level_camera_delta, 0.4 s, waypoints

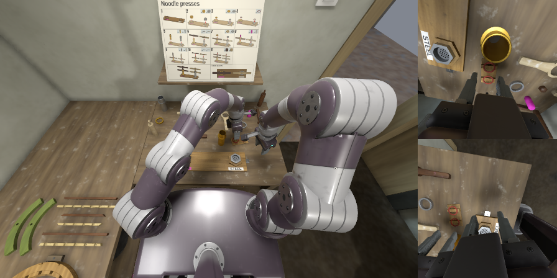R 249 595 336, 16 99 5, 32 -1 -95, 45. L 150 651 459, 16 99 0, -7 1 100, 45. Base. Head 0 57. Camera 745, 0 84 54, 100 0 0

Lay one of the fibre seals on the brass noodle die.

R500500500500500500500 L509534502501503498500 B500500500 E499500
